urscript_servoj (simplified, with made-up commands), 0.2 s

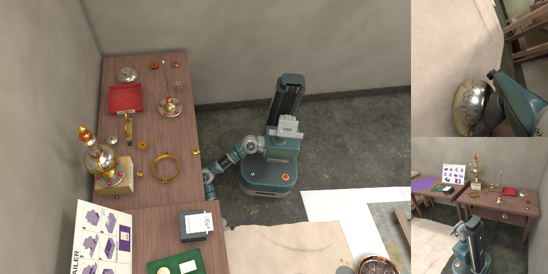R joints 46 51 -80 76 20 -36 40, 595 -340 21, 9 -36 -93, 97 24 0, 96, tips 15 -37 106, 15 131 105, 2 131 108, -13 130 104, -31 125 83. Torso joints 28. Base. Camera 1025 -344 2165, -52 -5 -86, -10 99 0
servoj([0.8087, 0.8972, -1.3884, 1.3236, 0.3572, -0.6259, 0.6981])
rq_move(0)
set_thumb([0.015, -0.037, 0.106])
set_index([0.015, 0.131, 0.105])
set_middle([0.002, 0.131, 0.108])
set_ring([-0.013, 0.130, 0.104])
set_little([-0.031, 0.125, 0.083])
set_torso([0.028])
set_base([0.000, 0.000, 0.0000])

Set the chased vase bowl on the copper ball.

servoj([0.7991, 0.8840, -1.3867, 1.2875, 0.3501, -0.6003, 0.6972])
set_index([0.014, 0.131, 0.105])
set_middle([0.004, 0.131, 0.108])
set_base([0.000, 0.000, 0.0001])
